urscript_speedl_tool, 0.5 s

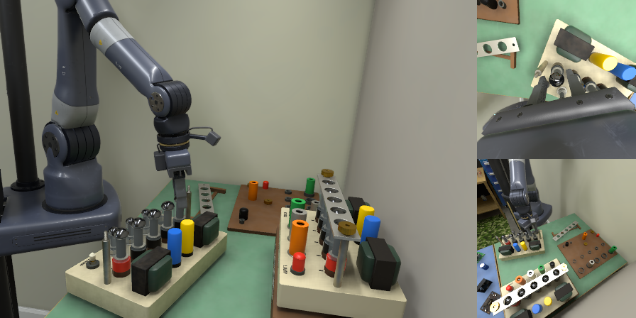R -108 324 740, 12 99 3, 29 0 -96, 40. Base. Camera 1255, 2 29 96, 100 -7 0

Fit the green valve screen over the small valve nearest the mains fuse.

speedl(in_tool([0.084, -0.039, -0.082, 0.01, 0.00, -0.01]), a=5)
rq_move(161)
set_base([0.000, 0.000, 0.000])
